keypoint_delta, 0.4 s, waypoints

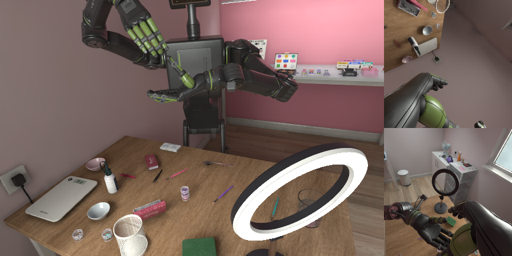R -100 70 695, 41 89 20, 28 8 -96, 96, tips 15 -12 123, 21 106 124, 4 106 125, -13 107 122, -28 104 102. L -105 157 657, -81 -58 -11, 57 -82 9, 96, tips 15 12 123, 21 -106 124, 4 -106 125, -13 -107 122, -28 -104 102. Base. Camera 621, -4 45 89, 100 8 0

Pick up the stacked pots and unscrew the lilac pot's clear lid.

R500500500 L518500467398631607512631495i500500500m500500500l500500500 B500500500
